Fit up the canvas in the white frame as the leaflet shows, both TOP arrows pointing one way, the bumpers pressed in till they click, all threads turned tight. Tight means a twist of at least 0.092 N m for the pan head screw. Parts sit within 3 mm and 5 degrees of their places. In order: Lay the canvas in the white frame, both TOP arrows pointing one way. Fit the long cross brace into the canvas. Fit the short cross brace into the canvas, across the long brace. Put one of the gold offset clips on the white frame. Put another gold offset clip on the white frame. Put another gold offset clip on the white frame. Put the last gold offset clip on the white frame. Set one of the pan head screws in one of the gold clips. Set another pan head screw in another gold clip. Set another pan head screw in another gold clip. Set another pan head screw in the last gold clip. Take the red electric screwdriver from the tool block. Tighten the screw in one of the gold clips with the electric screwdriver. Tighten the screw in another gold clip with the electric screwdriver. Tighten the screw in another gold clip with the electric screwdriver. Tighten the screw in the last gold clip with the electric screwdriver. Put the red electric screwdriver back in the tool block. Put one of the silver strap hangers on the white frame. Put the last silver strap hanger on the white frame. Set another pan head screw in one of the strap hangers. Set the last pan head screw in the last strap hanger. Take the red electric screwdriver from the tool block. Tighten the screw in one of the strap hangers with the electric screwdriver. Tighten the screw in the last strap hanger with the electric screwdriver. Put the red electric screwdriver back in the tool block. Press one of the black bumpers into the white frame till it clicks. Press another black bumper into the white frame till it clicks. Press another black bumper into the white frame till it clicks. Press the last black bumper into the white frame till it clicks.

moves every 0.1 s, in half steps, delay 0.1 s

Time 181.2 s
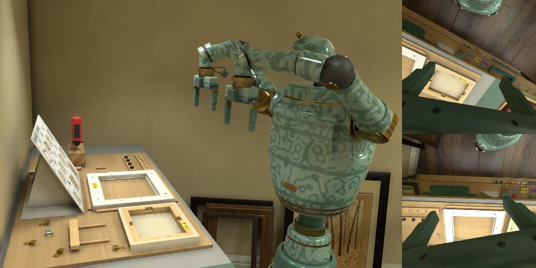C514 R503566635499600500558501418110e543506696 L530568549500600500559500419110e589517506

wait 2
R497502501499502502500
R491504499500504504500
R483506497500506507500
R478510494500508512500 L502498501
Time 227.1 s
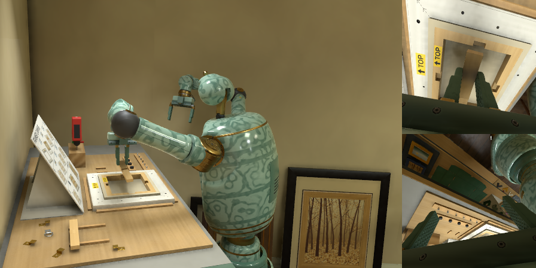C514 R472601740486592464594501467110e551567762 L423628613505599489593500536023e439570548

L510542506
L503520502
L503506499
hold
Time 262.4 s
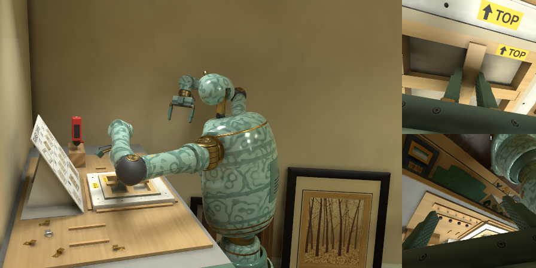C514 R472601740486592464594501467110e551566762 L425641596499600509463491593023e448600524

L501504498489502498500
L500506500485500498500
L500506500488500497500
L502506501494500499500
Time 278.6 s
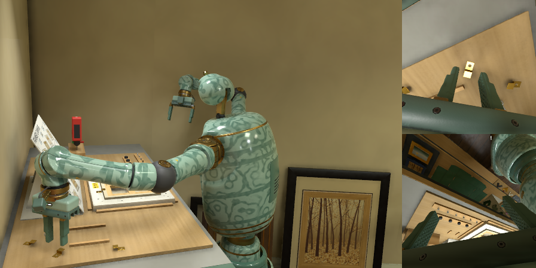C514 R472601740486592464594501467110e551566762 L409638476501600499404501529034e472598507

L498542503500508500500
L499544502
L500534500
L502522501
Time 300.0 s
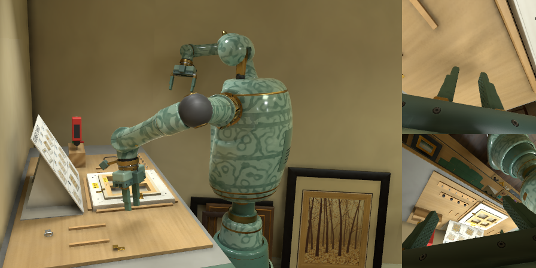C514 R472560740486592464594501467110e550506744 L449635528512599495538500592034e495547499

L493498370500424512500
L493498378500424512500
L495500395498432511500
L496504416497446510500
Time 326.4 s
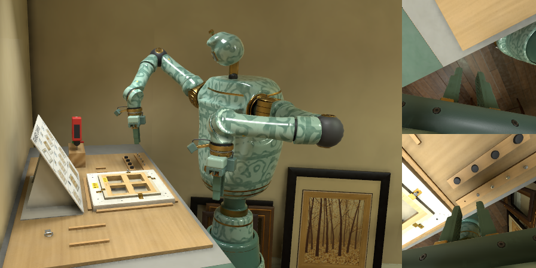C514 R431621669506600500489500599026e443521722 L516613507502600500534499594024e587558506

R537582520496450514500
R526562515497470510500
R515546509
R505524503
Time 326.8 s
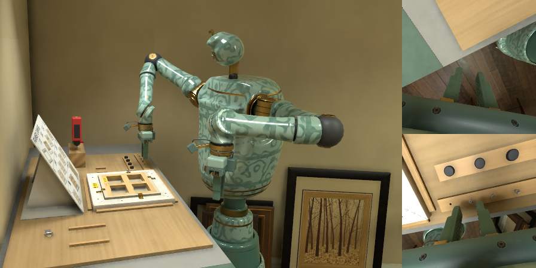C514 R437636672499600499466501594026e438527720 L516613507502600500534499594024e587558506

hold
hold
hold
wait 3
R499500502
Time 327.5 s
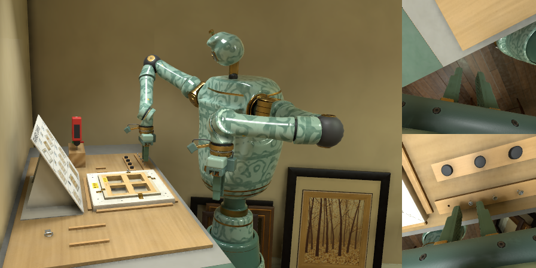C514 R437637672499600499466501594026e438528720 L516613507502600500534499594024e587558506

hold
hold
hold
R499512502
R497522505
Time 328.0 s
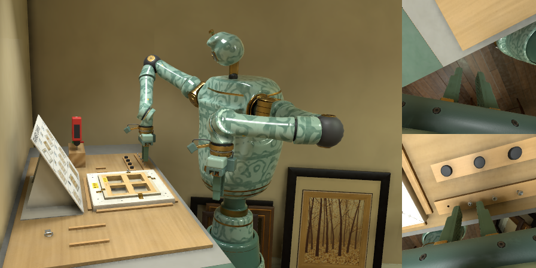C514 R437638672499600499466501594026e437529720 L516613507502600500534499594024e587558506

R499526506503500499500
R501522503
R502514501500500500500
hold
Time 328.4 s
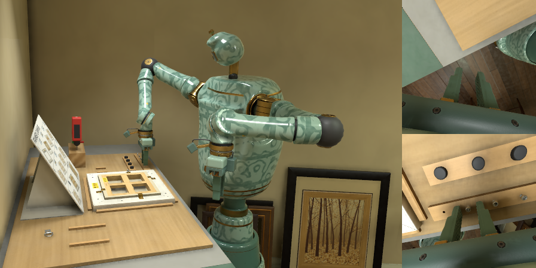C514 R437642672500600500466500594026e435532719 L516613507502600500534499594024e587558506

hold
hold
R500498500500500500474
hold
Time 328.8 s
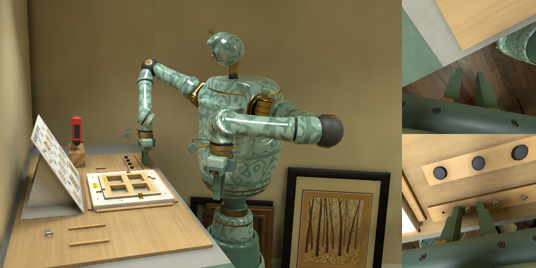C514 R437643673499600500466500594020e435532719 L516613507502600500534499594024e587558506

R500500500
hold
R501494498
R496460491
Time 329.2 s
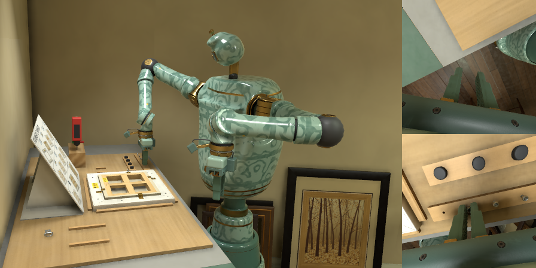C514 R437642672499600500466500594008e435532719 L516613507502600500534499594024e587558506

R493424484
R491408476
R492414474
R490430478
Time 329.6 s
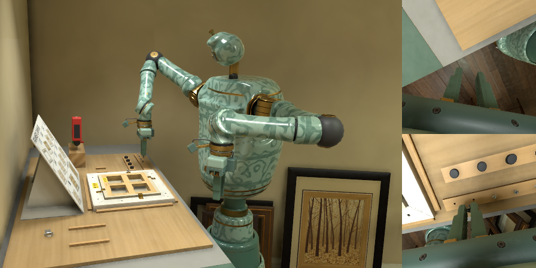C514 R435627669499600499466500594008e440523721 L516613507502600500534499594024e587558506

R492450486
R497474494
R499490497
hold
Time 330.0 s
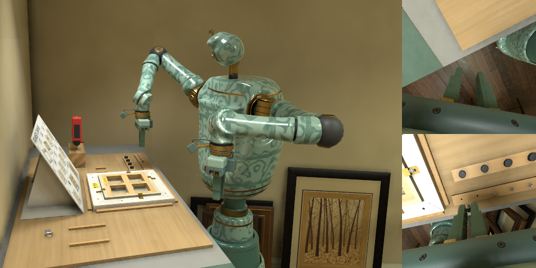C514 R434619666499600500466500594008e445517721 L516613507502600500534499594024e587558506

hold
R488512548
R475524597e541516568
R472530618e552512570
R476528607
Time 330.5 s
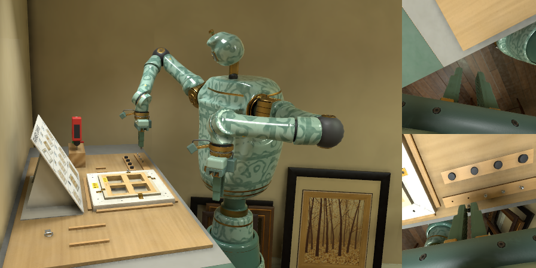C514 R431621676499600499466501594008e449519729 L516613507502600500534499594024e587558506

R497522536
R520516458506500501500
R535510409
R539504391502502501500e430510422
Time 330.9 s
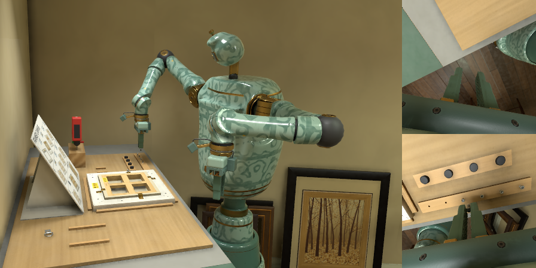C514 R431626682499600502466498594008e447523729 L516613507502600500534499594024e587558506

R541502387501502503500e431500397
R544502382e436502383
R543502379500500500500e442526394
R542502381e451538399
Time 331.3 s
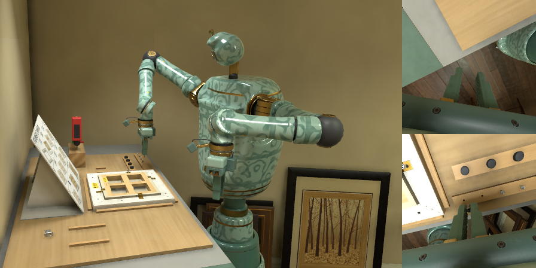C514 R440627657498600504467496594008e433524706 L516613507502600500534499594024e587558506

R541504383e460544395
R541504383498502499500e467554395
R539506395500502500500e466584424
R525504434e475578464
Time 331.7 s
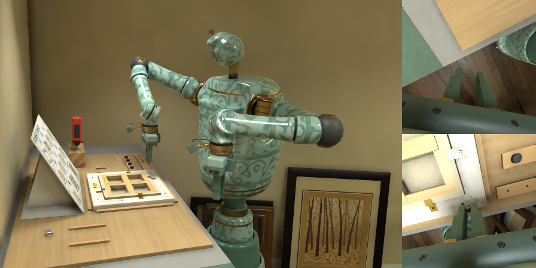C514 R448628635498600505467495594008e427532688 L516613507502600500534499594024e587558506

R509502473e486544492
hold
hold
hold
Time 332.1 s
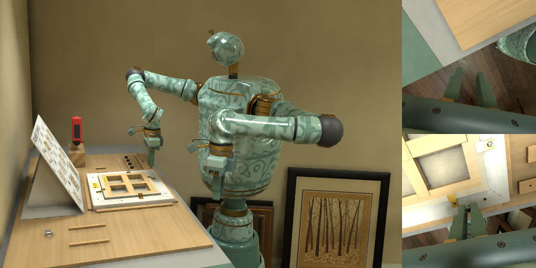C514 R451629627499600504467495594008e423542684 L515613507502600500534499594024e587558506

R486498547
R473496598e514476599
R468494621e527468620
R465494621e539466623
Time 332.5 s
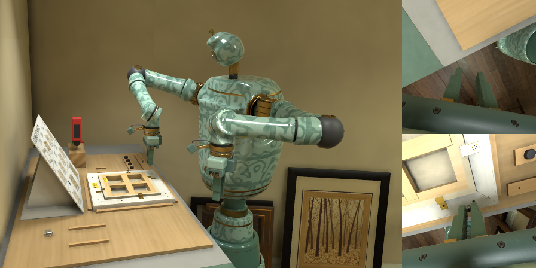C514 R448629636498600504467496594008e425540694 L515613506502600500534499594024e587558506

R467494615
R467494615
R469494616
R470496610503500502500
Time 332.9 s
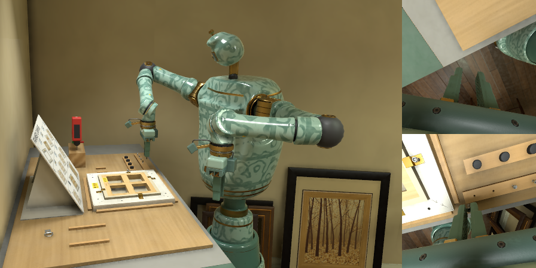C514 R440628661498600503468496595008e435538723 L516613507502600500534499594024e587558506

R478498585
R488498556
R491498539503498499500e540534538
R490500536e529490522
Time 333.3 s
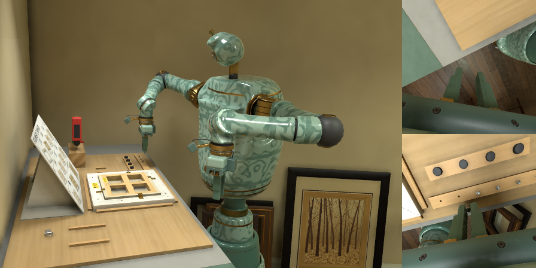C514 R435627679497600504468496595008e451550744 L516613507502600500534499594024e587558506

R488498540502498501500
R489498542
R485496554
R477496575
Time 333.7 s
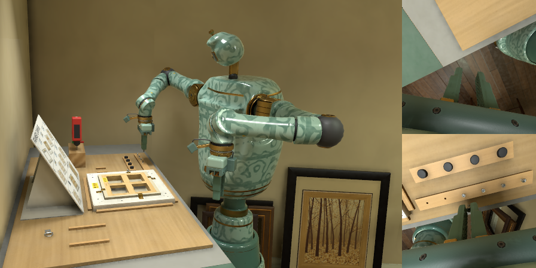C514 R433627687497600505467495594008e456543747 L516613507502600500534499594024e587558506

R477496575
R483496560
R491498532
R495498513
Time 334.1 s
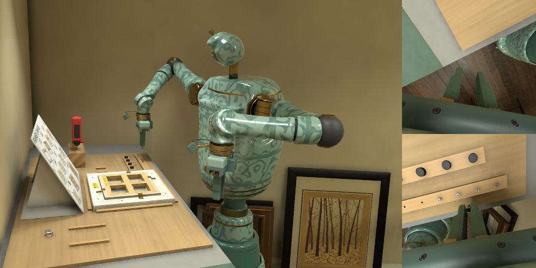C514 R428626702497600504468495594008e464529747 L516613507502600500534499594024e587558506

hold
hold
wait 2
R503500499
hold
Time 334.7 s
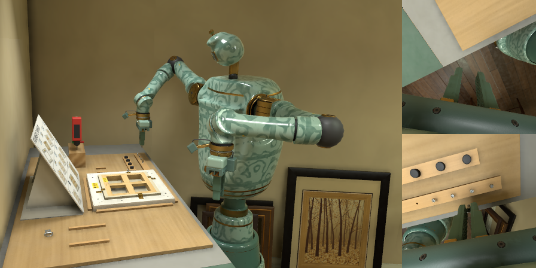C514 R428626703497600505468495594008e464529747 L516613507502600500534499594024e587558506

R501500498
hold
hold
hold
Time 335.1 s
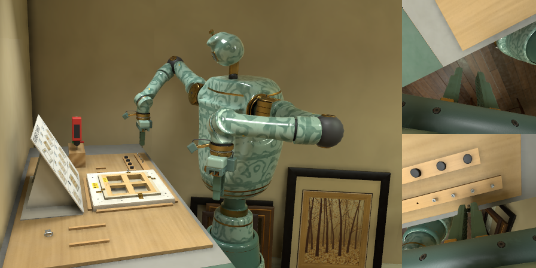C514 R428626703497600505468495594008e464529747 L516613507502600500534499594024e587558506

Re501508505
Re507526516
Re512540523
Re514546524
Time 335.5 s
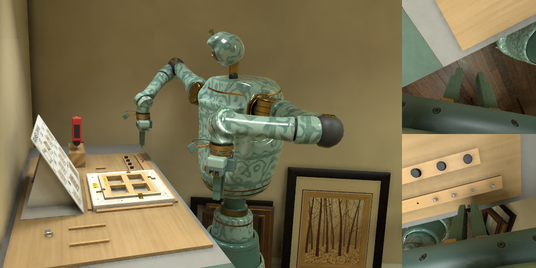C514 R428626703497600504468495594008e465531749 L516613507502600500534499594024e587558506

Re513546522
R501500498e509544517
R499498497e506540513
Re507536511
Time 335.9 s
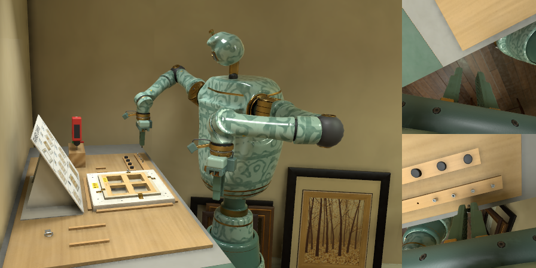C514 R428626703497600504468495595008e468542754 L516613507502600500534499594024e587558506

R500500500502498501500e505534508
Re507532509
R500498500e507532509
Re504530505
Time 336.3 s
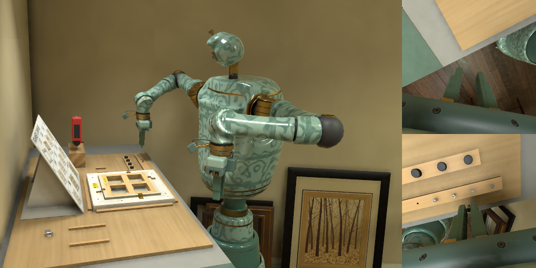C514 R428626703497600505467494594008e469548755 L516613507502600500534499594024e587558506

Re506530506
Re505530503
R500498500e503524502
Re503520502
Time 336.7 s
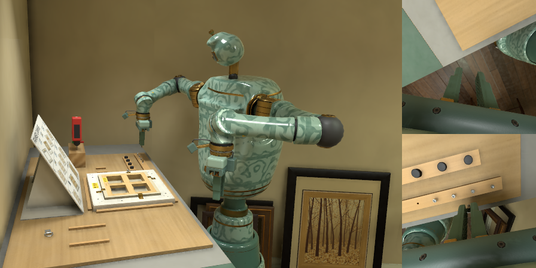C514 R428626703497600505468495594008e471555757 L516613507502600500534499594024e587558506

hold
hold
hold
R516502449
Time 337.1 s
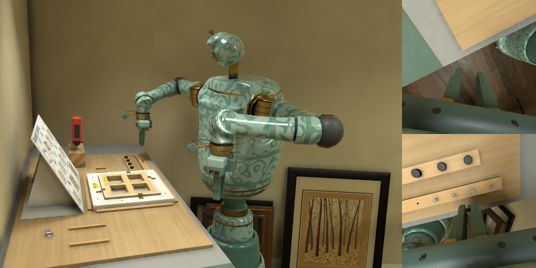C514 R428626703497600504468495594008e471556757 L516613507502600500534499594024e587558506

R532504396
R540504370
R541504371
R542506374
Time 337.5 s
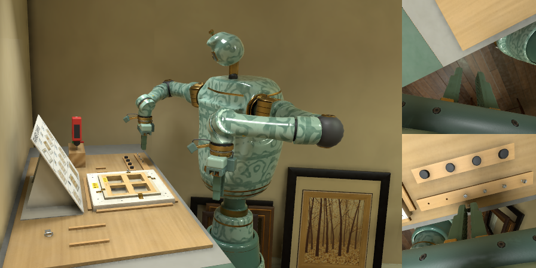C514 R435627678497600505468494594008e451562745 L515613507502600500534499594024e587558506

R542506374e393528386
R540506373
R541504371
R543506372
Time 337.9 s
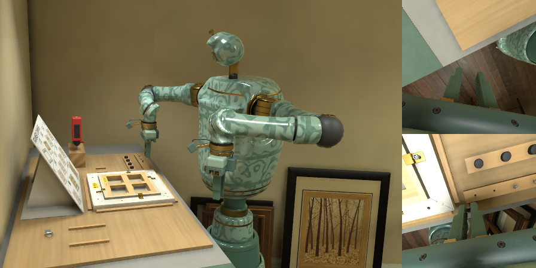C514 R442628655497600505468494594008e434566726 L515613507502600500534499594024e587558506

R542506374
R536506384
R533508397497500498500
R524512428
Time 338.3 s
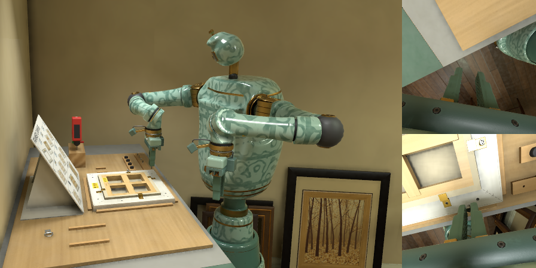C514 R450630629498600506468494594008e424572695 L516613507502600500534499594024e587558506

R514516457498500499500
R504512481
hold
R500500500
